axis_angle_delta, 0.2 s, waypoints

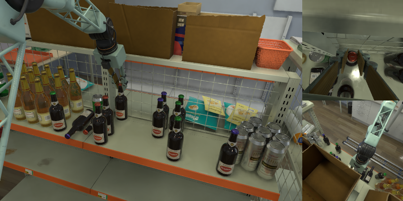R 874 -391 1192, 34 -24 -91, -57 -82 0, 29. Base. Camera -146 -315 1668, 85 -20 -49, -21 -98 4

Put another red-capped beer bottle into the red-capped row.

position: 0.5 0.5 -0.2; rotation: -0.20 -0.88 0.43 0.1; gripper: 0.0
base: 0.0 0.0 0.0
